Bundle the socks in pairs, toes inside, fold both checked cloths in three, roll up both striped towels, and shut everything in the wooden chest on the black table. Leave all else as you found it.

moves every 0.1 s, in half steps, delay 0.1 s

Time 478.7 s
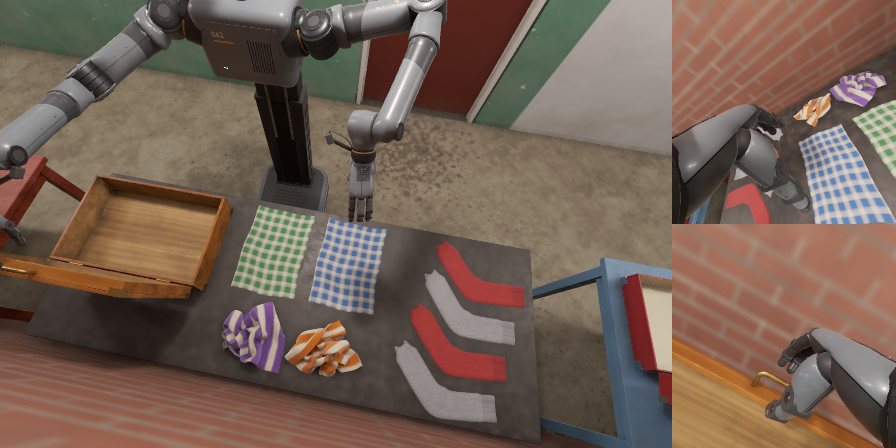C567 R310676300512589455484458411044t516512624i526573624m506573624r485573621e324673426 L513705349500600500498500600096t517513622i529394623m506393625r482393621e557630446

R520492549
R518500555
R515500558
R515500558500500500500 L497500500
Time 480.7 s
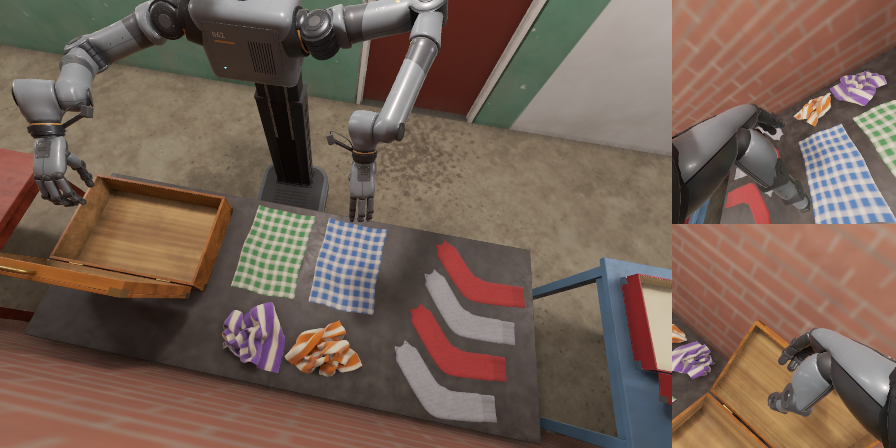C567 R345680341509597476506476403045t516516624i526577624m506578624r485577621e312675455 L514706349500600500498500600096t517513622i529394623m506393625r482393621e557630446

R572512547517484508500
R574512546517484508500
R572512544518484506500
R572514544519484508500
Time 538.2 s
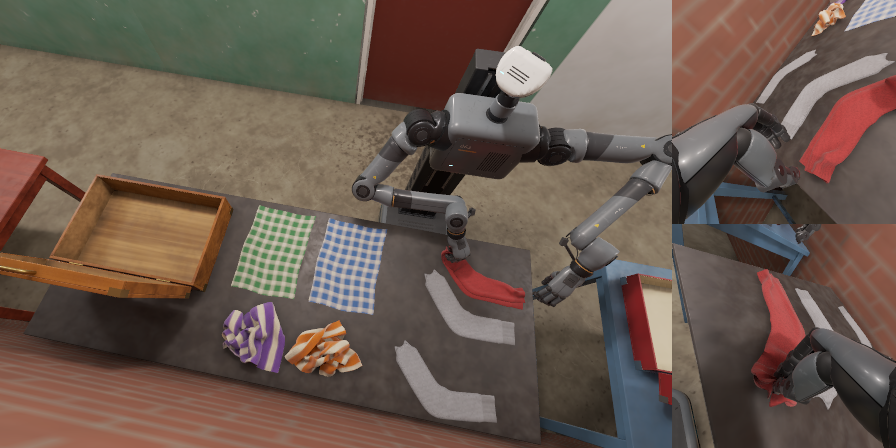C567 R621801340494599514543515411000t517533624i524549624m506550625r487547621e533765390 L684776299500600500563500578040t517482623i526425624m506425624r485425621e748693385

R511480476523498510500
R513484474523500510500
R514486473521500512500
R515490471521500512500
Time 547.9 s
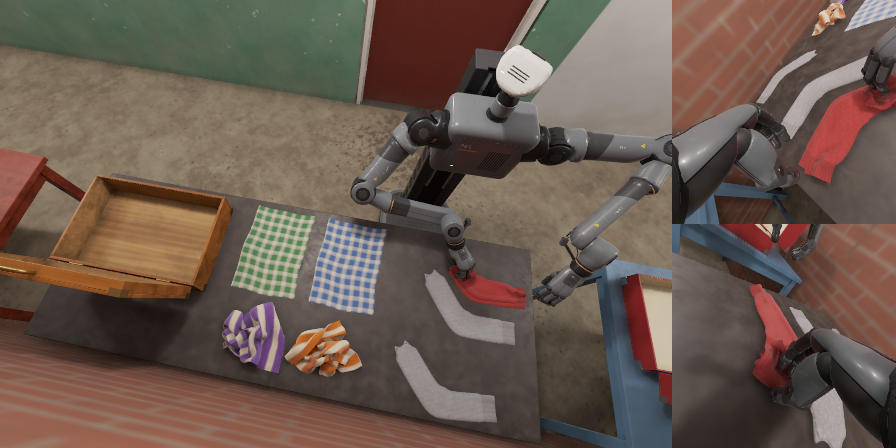C567 R626807327505600492552490415023t517527623i525566625m506566624r486566621e528760387 L684776299500600500563500578040t517482623i526425624m506425624r485425621e748693385

R498510499t500503501i499494500m500496501r500496500
R500510497t500504500i499493499r500496500
R500510497t500504500i499493499m500496500r500496500
Rt500506499i499493499m500495500r500496500
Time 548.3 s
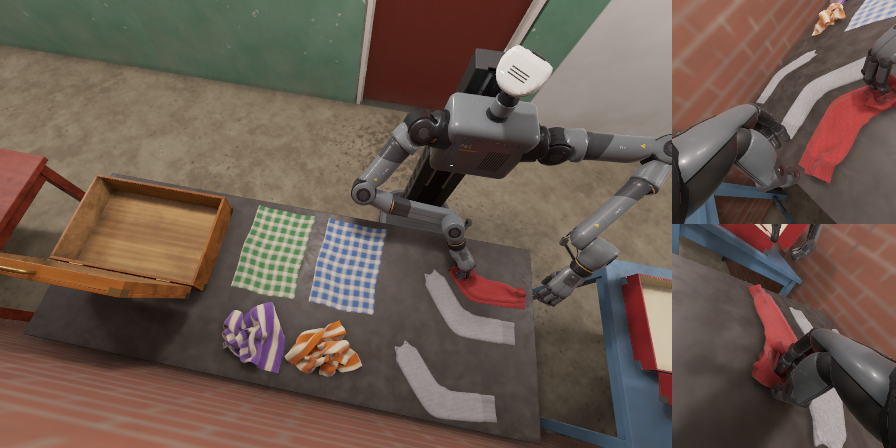C567 R627807327505600492552490415014t517531624i525560625m506562624r486561621e528760387 L684776299500600500563500578040t517482623i526425624m506425624r485425621e748693385

R498510499t500505500r500496500
R500510497t500505500i500495500m500496501r500496500
Rt500504500i500495500m500496501r500496500
R498510499t500505500i500495500m500496501r500496500
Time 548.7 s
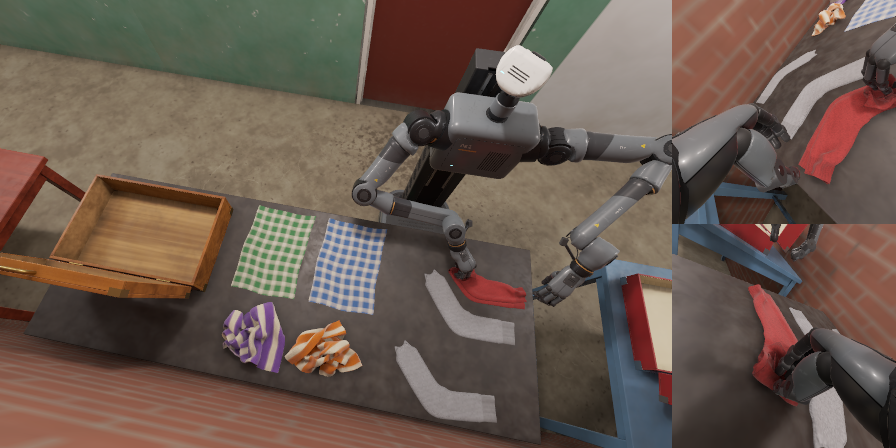C567 R627807326505600492552490415005t517535624i524556625m506558624r487557621e529760386 L684776299500600500563500578040t517482623i526425624m506425624r485425621e748693385

Rt500506499i499494499m500501500r500496500
Rt500506500i499493499r500496500
Rt500507499r500495500
Rt502515495i499491496m500496499r500495500
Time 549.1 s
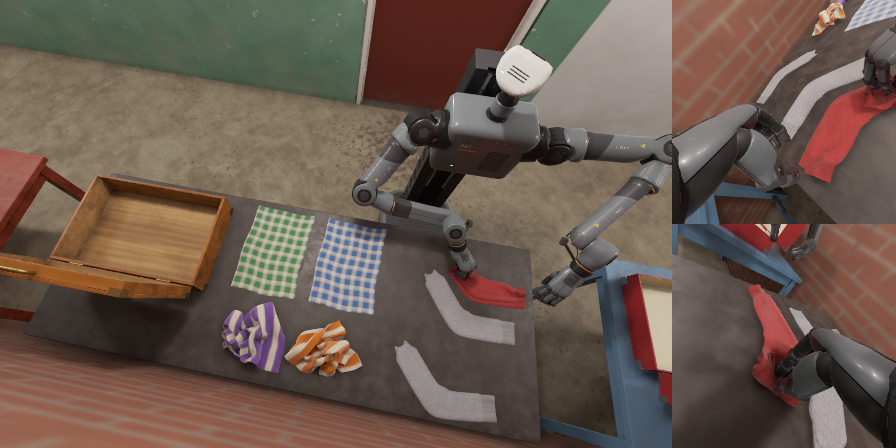C567 R627807326505600492552491415001t516538625i524553626m506558624r487552621e529760386 L684776299500600500563500578040t517482623i526425624m506425624r485425621e748693385

Rt504531486i498481492m500490497r500496500
Rt507542475i498474486m500486495
Rt508538477
Rt508532479
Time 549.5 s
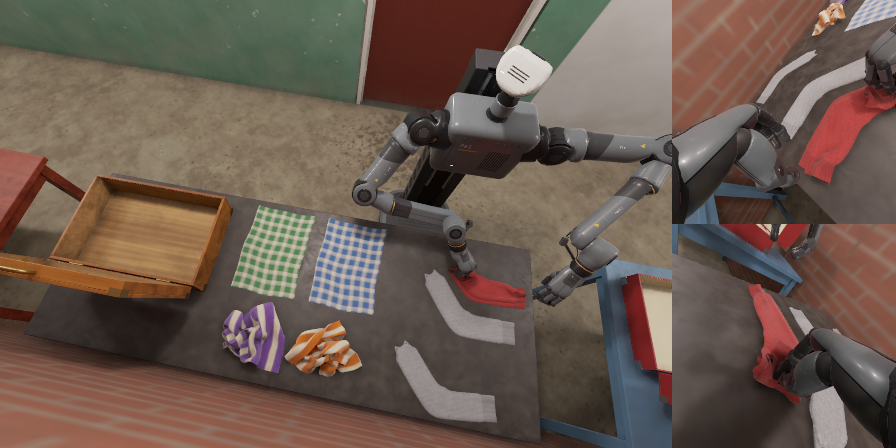C567 R627807326505600492552491415000t515549621i524548624m506553623r487548621e529760386 L684776299500600500563500578040t517482623i526425624m506425624r485425621e748693385

Rt508530481i498479488
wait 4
R501496498506496505500
R504482495514490508500
R509472492517488511500
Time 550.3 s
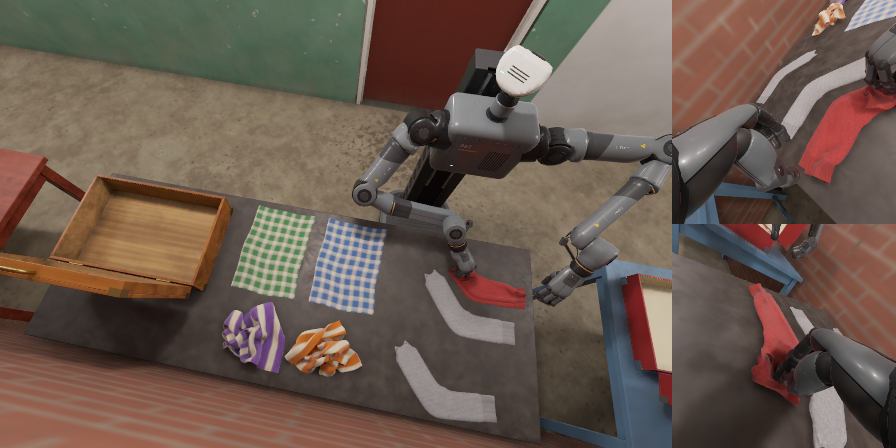C567 R627806326503600495553495416000t514549620i524547624m506554624r487548621e529758382 L684776299500600500563500578040t517482623i526425624m506425624r485425621e748693385

R512466489517488511500m500489494
R516468487515488510500
R518470484515490510500
R522472482514490511500
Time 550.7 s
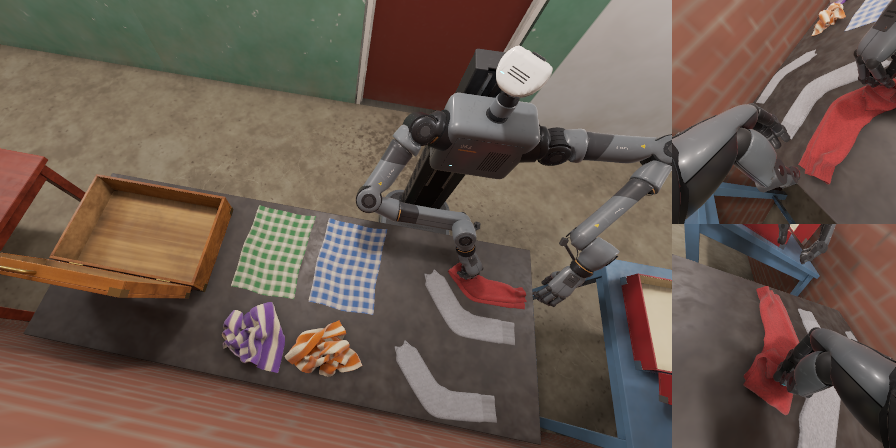C567 R629800324495600507560509421000t514550620i523547624m506554624r487548621e534751372 L684776299500600500563500578040t517482623i526425624m506425624r485425621e748693385

R523476480514488511500
R526478477514488511500
R525480479514490511500t508527483i499483490m500490495r500504500
R516488487508494506500t506521488i499487493m500493497
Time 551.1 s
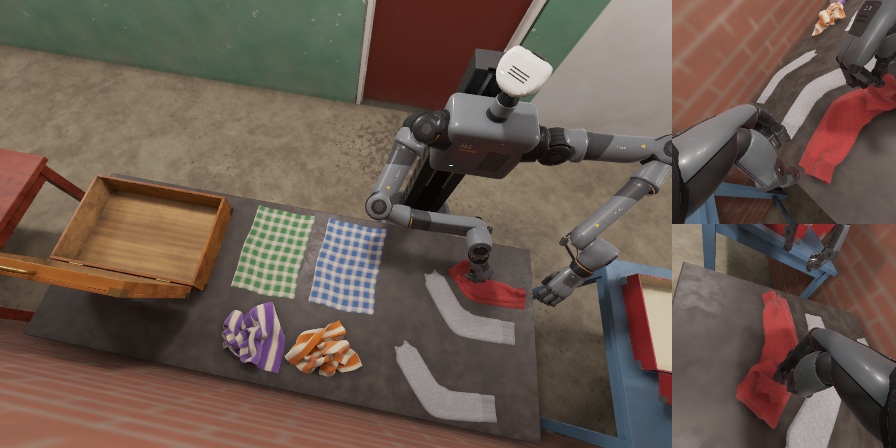C567 R634795319485597517565522427000t514550620i523547624m506554624r487548621e542745362 L684776299500600500563500578040t517482623i526425624m506425624r485425621e748693385

Rt504514492i499492496m500495498r500503500
Rt503506496i500495498m500498499
R497500500500500500500t501498499i500499500m500500501
R500500500t501494500i500502501m500502501
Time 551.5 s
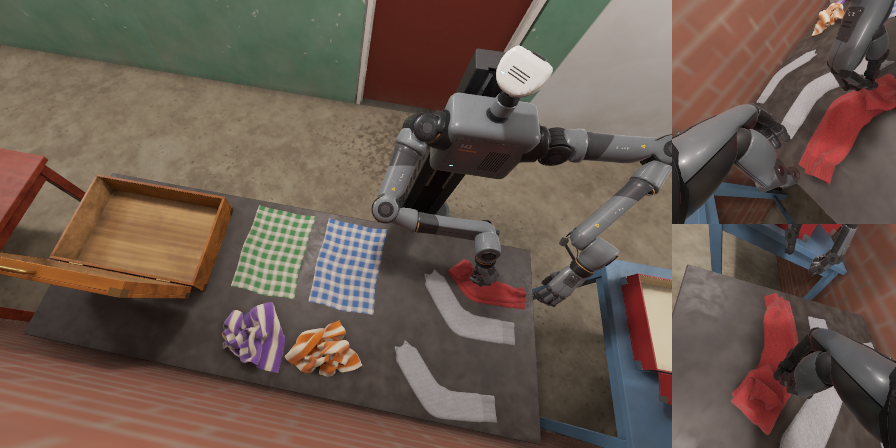C567 R635794318483597519566525429000t514548620i524549624m506555624r487551621e544745361 L684776299500600500563500578040t517482623i526425624m506425624r485425621e748693385

Rt500495500i500502501
hold
hold
R492506504492504497500t501497501i500503501m500501500r500502500
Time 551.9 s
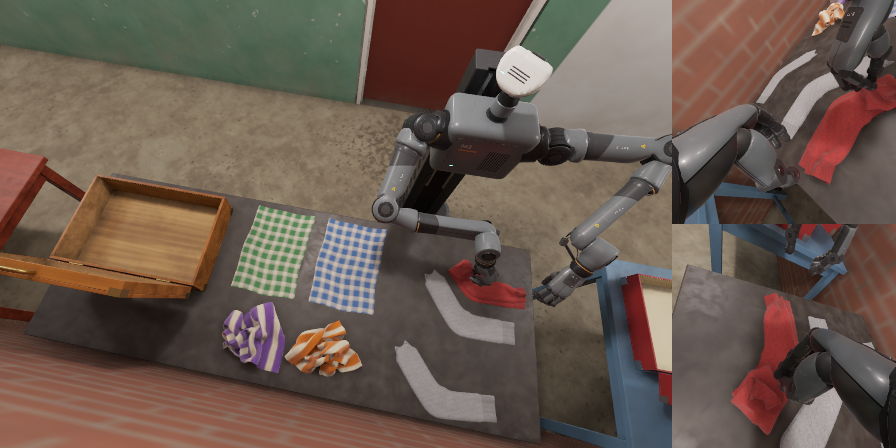C567 R635794318483597519566525429000t513543620i524552625m506557625r487551621e544745361 L684776299500600500563500578040t517482623i526425624m506425624r485425621e748693385

R485514509486510492500t500487502i501513502m500509501r499510501
R482518513484512488500t501477502i502521502m500518500r498520501
R482518513484512488500t501476502i502522501m500518500r498523500
R483518512484512488500i502518499m500513499
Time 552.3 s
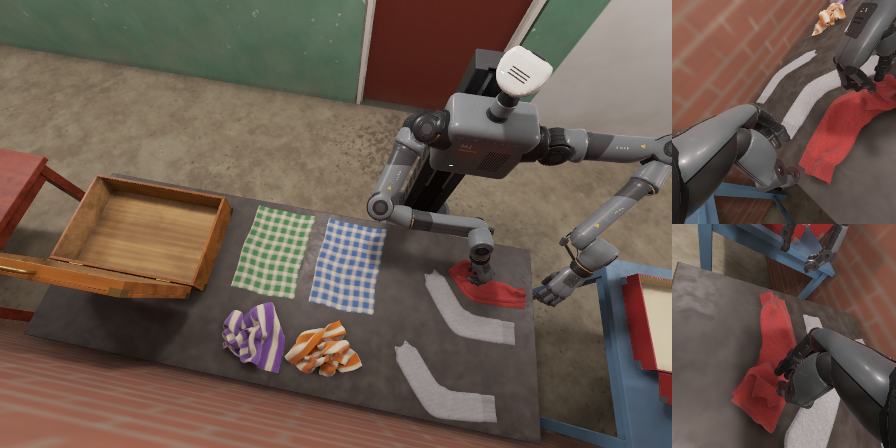C567 R633797320491599511562514423023t514527622i525564628m506569626r486565622e537750368 L684776299500600500563500578040t517482623i526425624m506425624r485425621e748693385

R484518510484512488500t501492500i501508497
R483518512484512488500t501498500i500504497e471522543
R484516510484510488500
R489510507491506493500t501500501
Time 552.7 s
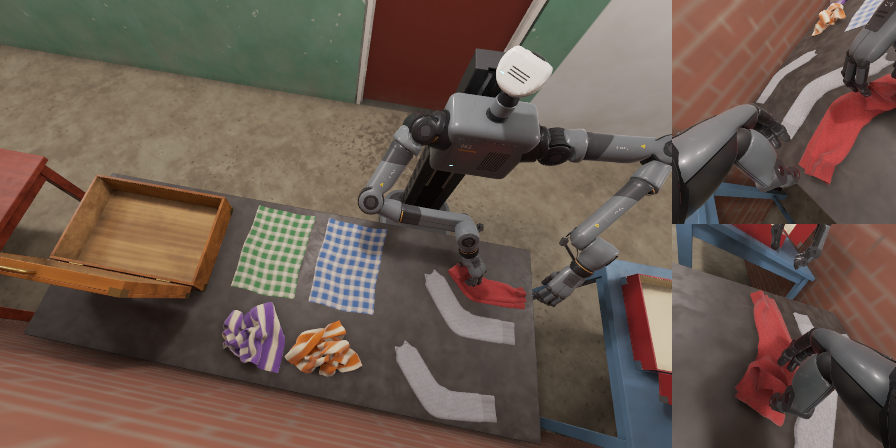C567 R629800322500600499556499417045t515516623i526576625m506578625r485577621e531755377 L684776299500600500563500578040t517482623i526425624m506425624r485425621e748693385

hold
Rt501501501m500499500
hold
R500502500
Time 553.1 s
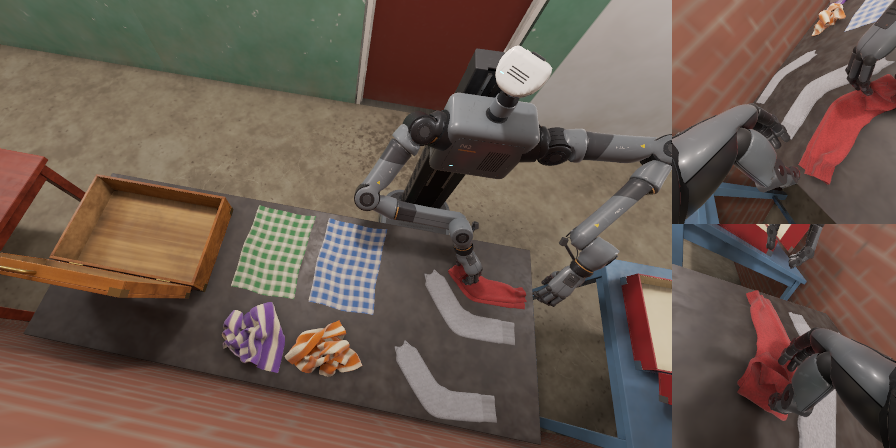C567 R629801322503600497555496416045t516516624i526577625m506577625r485577621e530755379 L684776299500600500563500578040t517482623i526425624m506425624r485425621e748693385

R500506500t501500500
R500512500
R500516500
R500518500
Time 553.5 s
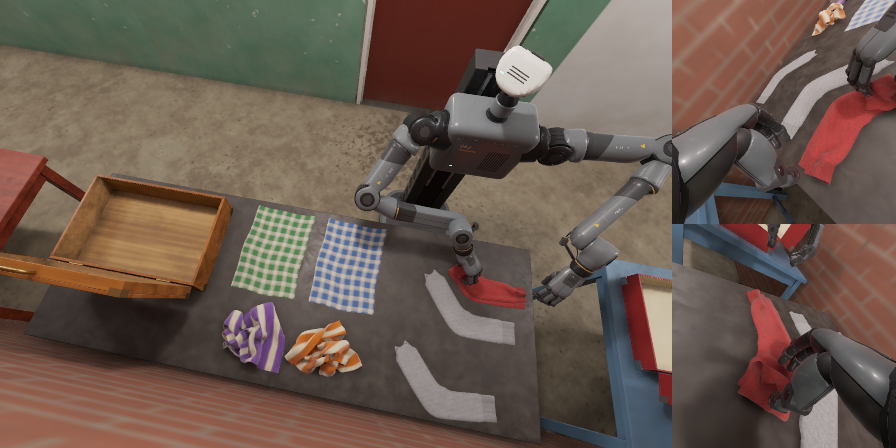C567 R629803322502600497555496416044t517517624i526577625m506577625r485577621e531756379 L684776299500600500563500578040t517482623i526425624m506425624r485425621e748693385

R500518500
R500516500
R500516500
R498514499
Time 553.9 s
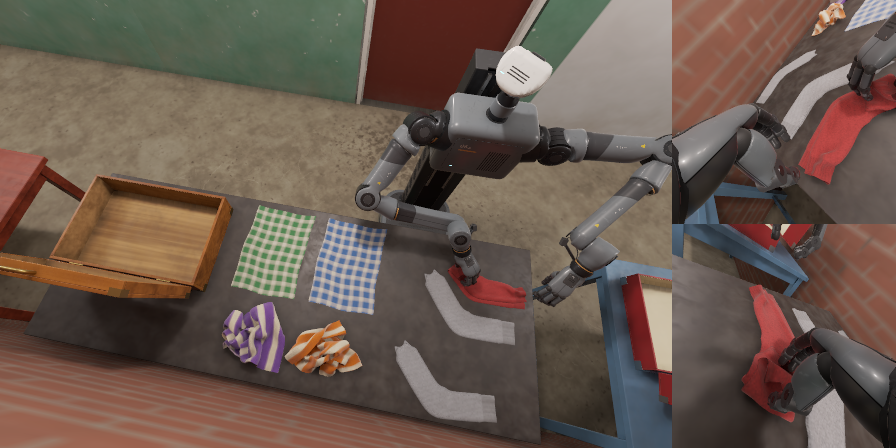C567 R629807322502600497555496416044t517517624i526577625m506577625r485577621e531757380 L684776299500600500563500578040t517482623i526425624m506425624r485425621e748693385

R498510499
hold
hold
Rt500503500i500497500m500497500r500497500
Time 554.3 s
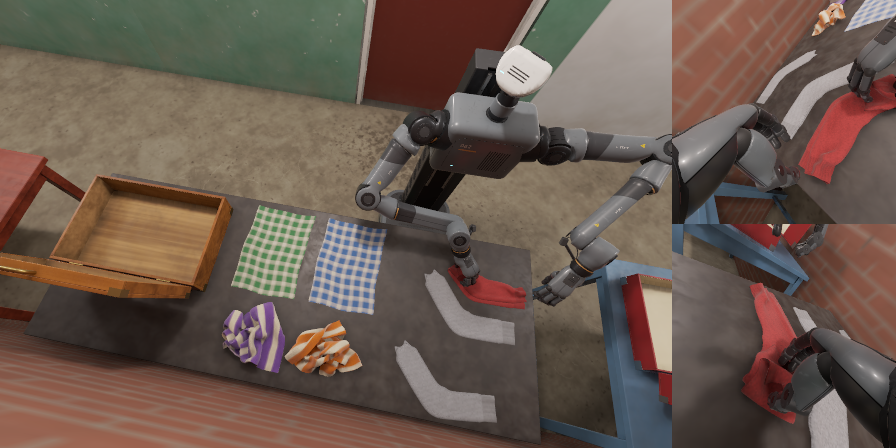C567 R629808322503600497555496416044t517517624i526577625m506576625r485577621e531758380 L684776299500600500563500578040t517482623i526425624m506425624r485425621e748693385

R500506497t500505500i499495500m500495500r500495500
R501506496i499495500m500495500
Ri499494500m500495500r500495500
R502506497t500504500i499494500m500495500r500495500
R502506497t500504500i499494500m500495500r500495500
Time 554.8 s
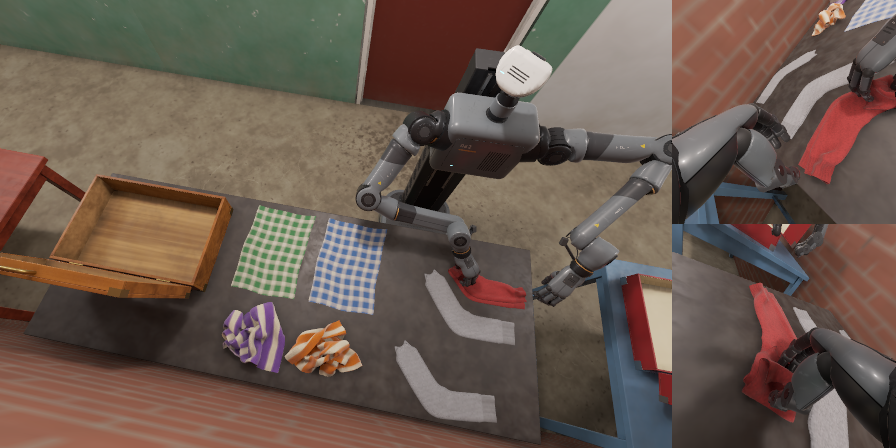C567 R629808322502600497555496416035t517520624i526570625m506571625r485570621e532758380 L684776299500600500563500578040t517482623i526425624m506425624r485425621e748693385

R501506496t500505500i499494500m500495500r500495500
R501506496t500505500i499494500m500495500r500495500
Rt500505500i499493500m500495500r500495500
R501508496t500506500i499493500m500495500r500495500
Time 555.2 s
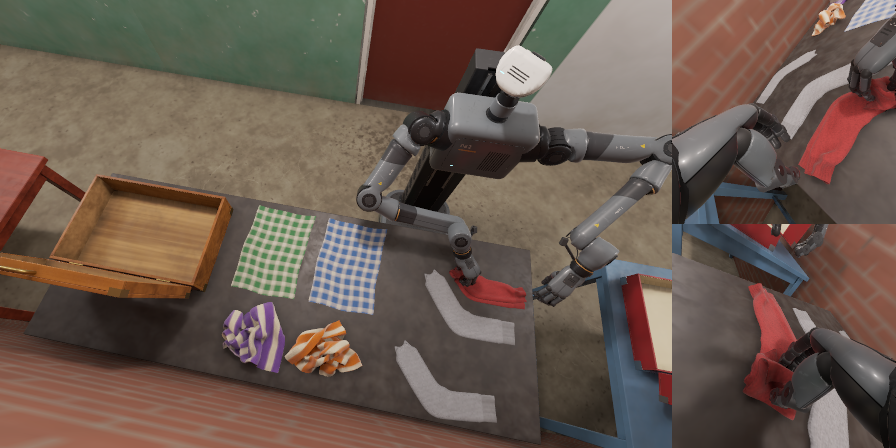C567 R630808321503600497555496417025t517523624i525564625m506565625r486564621e532758379 L684776299500600500563500578040t517482623i526425624m506425624r485425621e748693385

Rt500506500i499492499m500495500r500495500
R500508497t500506500i499492499m500495500r500495500
R500508497t500507500i499492499m500495500r500495500
R501508496t500507500i499493500m500494500r500495500
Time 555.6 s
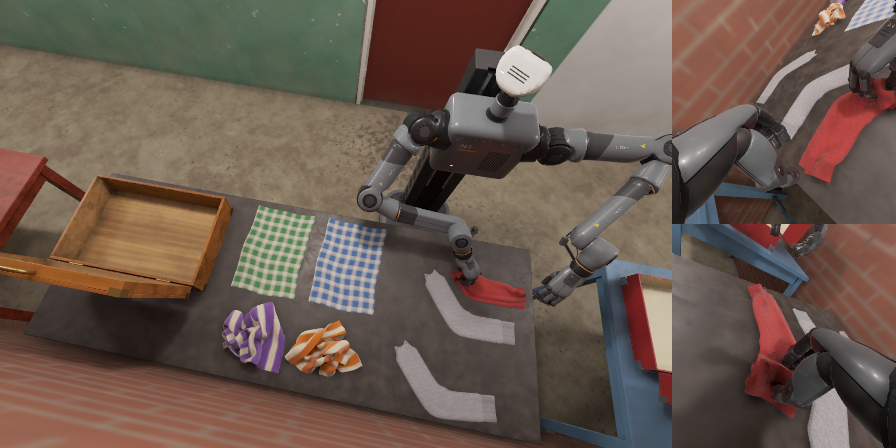C567 R630807320503600497555496417015t516527624i524557625m506560625r486558621e533758379 L684776299500600500563500578040t517482623i526425624m506425624r485425621e748693385

R501508496t500508499i499493499m500494499r500495500
Rt501503499i499492498m500494499r500495500
Rm500494500r500494500
R498508499i500497499r501494500
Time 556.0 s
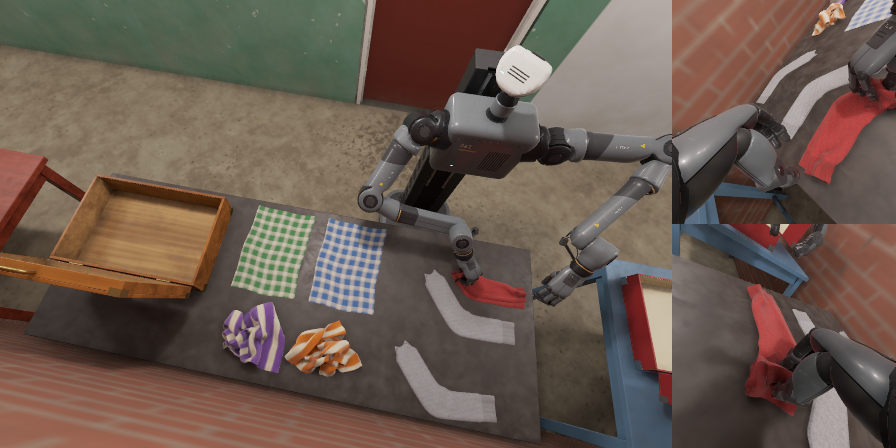C567 R631807319503600497555496416009t516528624i524552625m506554625r487552621e534758378 L684776299500600500563500578040t517482623i526425624m506425624r485425621e748693385

Rm500494499
R499508502t501513497i500495498m500497498
Rt503529491i499486494m500493496
Rt500508499i500496499m500498499
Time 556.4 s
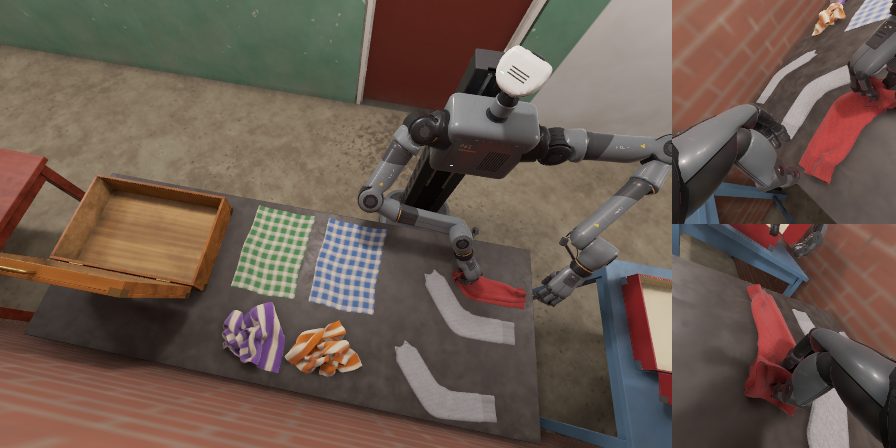C567 R631807319503600496555496417006t516529624i524551625m506552625r487548621e534758378 L684776299500600500563500578040t517482623i526425624m506425624r485425621e748693385

Rt502522493i499489495m500493497
Rt505536484i498480490m500488494
Rt506544478i498475487m500486493
Rm500486493
hold
Rt507544478i498475487m500485493
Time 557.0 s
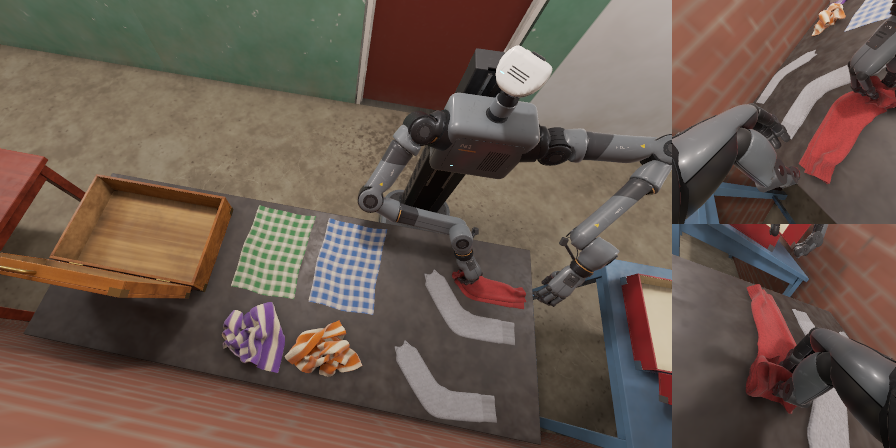C567 R631807319503600496555496416004t516531624i524550625m506551625r487548621e534758378 L684776299500600500563500578040t517482623i526425624m506425624r485425621e748693385

hold
Rm500485492
Rt507545477i498475486m500484492
hold
R500504500503498502500
R501492498509492507500i498475486
R504482495517488511500
R509474492518486512500
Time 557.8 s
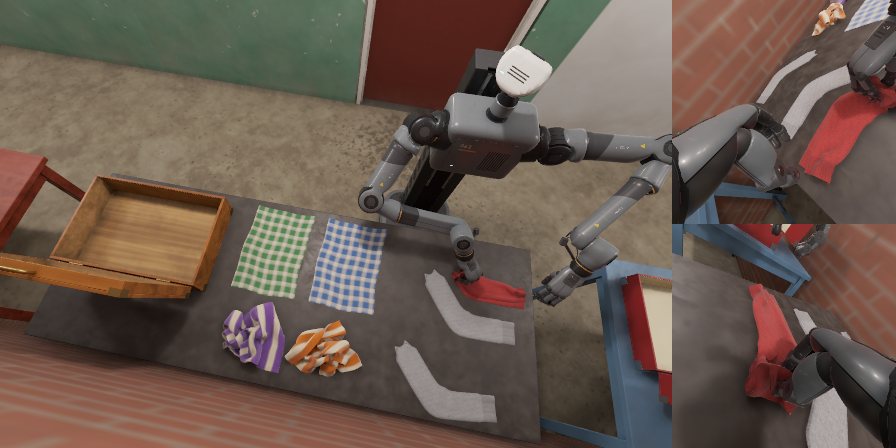C567 R631806319499600501558501418003t516530624i524549624m506551625r487548621e535754374 L684776299500600500563500578040t517482623i526425624m506425624r485425621e748693385

R512472492516486512500
R513472490516486512500t507546477
R517474488517486514500
R518476484517486514500
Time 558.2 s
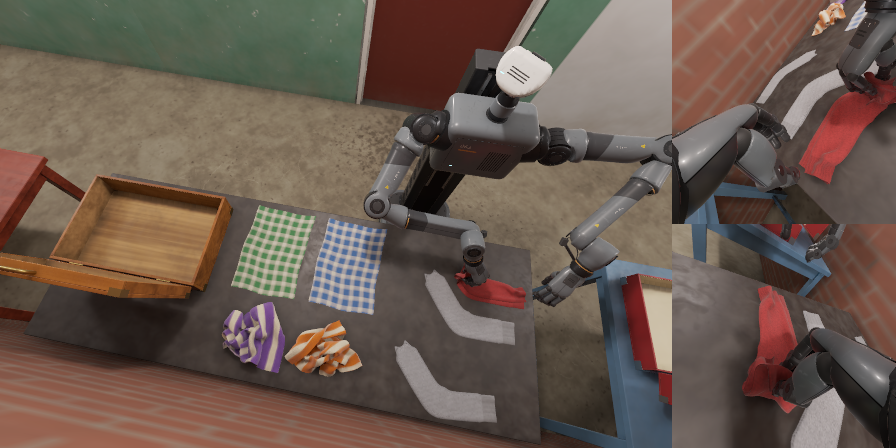C567 R633801317489599513565517426003t516530624i524549624m506550626r487548621e540747364 L684776299500600500563500578040t517482623i526425624m506425624r485425621e748693385

R521480483514486514500
R521484483514486514500e545464459
R521486483514486514500
R522488482513488516500
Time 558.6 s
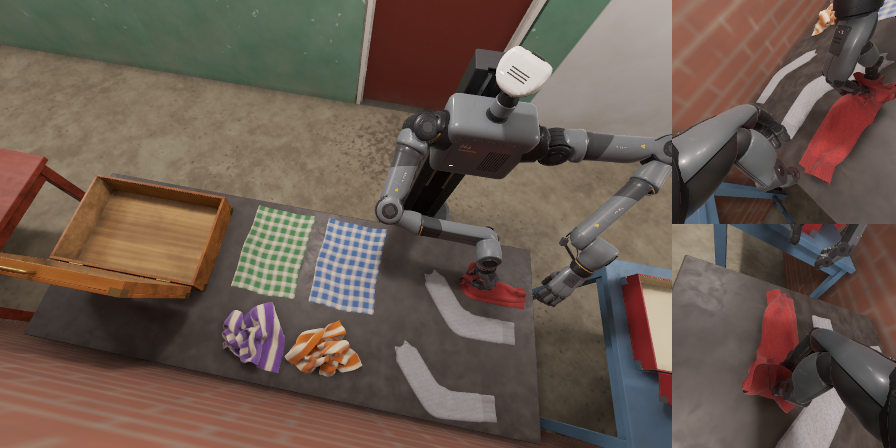C567 R637797314477595522569532435003t517530624i524549624m506550626r487548621e550740356 L684776299500600500563500578040t517482623i526425624m506425624r485425621e748693385

R524492483513488516500
R524498483513486516500
R522502482513486516500
R521506483513486516500
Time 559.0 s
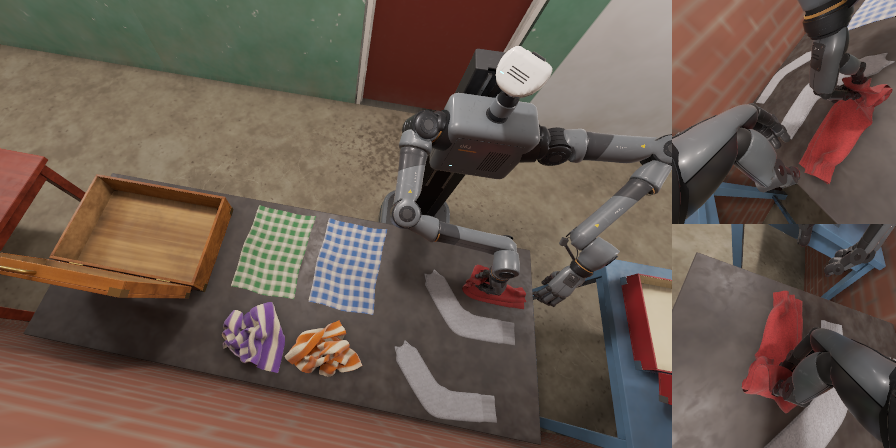C567 R641795310464589528570546446003t517530624i524549624m506550625r487548621e564735351 L684776299500600500563500578040t517482623i526425624m506425624r485425621e748693385

R518510487512486517500
R517514488510486516500
R516518490509486517500
R513522493509486517500t506547476
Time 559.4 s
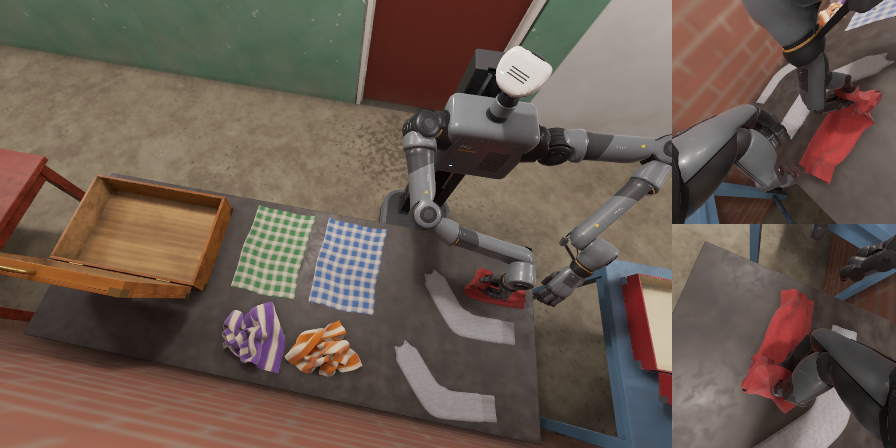C567 R644797307450581532569559458003t517530624i524549624m506550625r487548621e579732349 L684776299500600500563500578040t517482623i526425624m506425624r485425621e748693385

R511524496511486519500e577480510
R508528499509488517500e584478510
R511524496506488512500e576482517
R518514494500486503500e553486514
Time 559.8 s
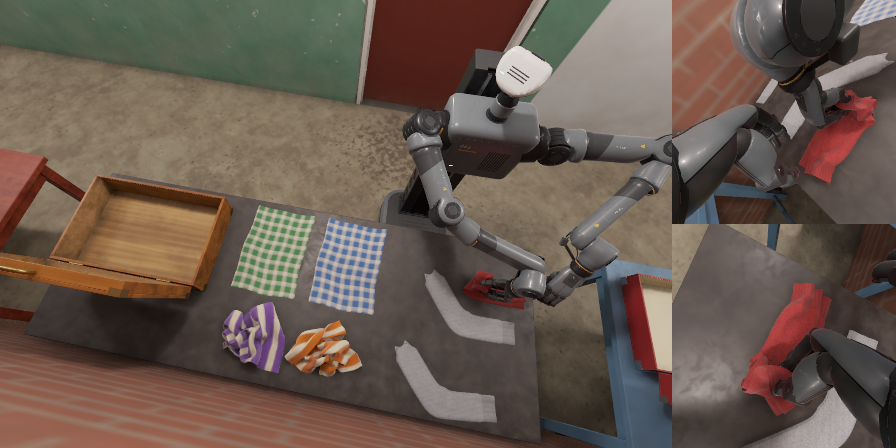C567 R646802306437571532563571469003t517530624i524549624m506549625r487548621e596728353 L684776299500600500563500578040t517482623i526425624m506425624r485425621e748693385

R522508492497488495500e525488510
R519508492494494488500e501492498
R514506496496498489500e491492495
Re492496497
